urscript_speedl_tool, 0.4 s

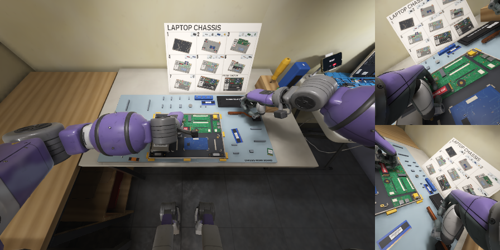R 250 428 309, 0 100 0, -50 0 87, 5, tips 17 33 106, 18 62 108, 7 43 74, -10 40 66. L -28 494 262, 10 99 0, -1 0 -100, 7, tips 18 -31 107, 18 -62 108, 6 -44 67, -10 -41 60. Base. Head 0 60. Camera 511, 0 87 50, 100 0 0

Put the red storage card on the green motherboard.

speedl(in_tool([0.000, 0.000, 0.000, 0.00, 0.00, 0.00]), a=5) # right
rq_move(243) # right
set_thumb([0.000, 0.000, 0.000]) # right
set_index([0.000, 0.000, 0.000]) # right
set_middle([0.000, 0.000, 0.000]) # right
set_ring([0.000, 0.000, 0.000]) # right
speedl(in_tool([-0.001, -0.001, 0.002, 0.02, 0.02, 0.00]), a=5) # left
rq_move(255) # left
set_thumb([0.000, 0.000, 0.000]) # left
set_index([0.000, 0.000, 0.000]) # left
set_middle([0.000, 0.000, 0.000]) # left
set_ring([0.000, 0.000, 0.000]) # left
set_base([0.000, 0.000, 0.000])
set_head([0.00, 0.00])
